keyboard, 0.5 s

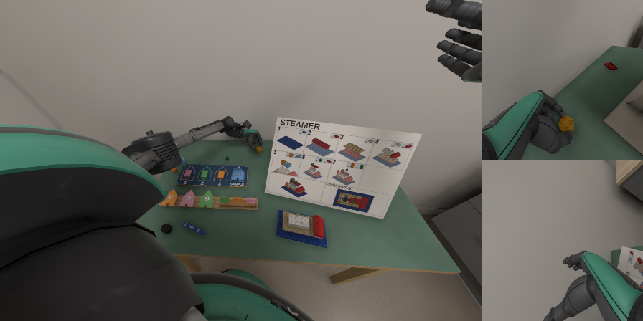R 324 44 332, -34 -15 93, 89 28 37, 96, tips 15 -12 123, 21 106 124, 4 106 125, -13 107 122, -28 104 102. L 65 554 596, 40 88 -27, -56 0 -83, 14, tips 15 -27 124, 17 -67 126, 7 -44 69, -10 -40 61, -21 -40 55. Base. Head 34 44. Camera 578, -3 73 68, 100 4 0

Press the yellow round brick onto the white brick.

L> a1 r15 s2 x13 thumb 0 0 1 middle 0 0 -6 ring 0 -1 -3 little -1 0 -3
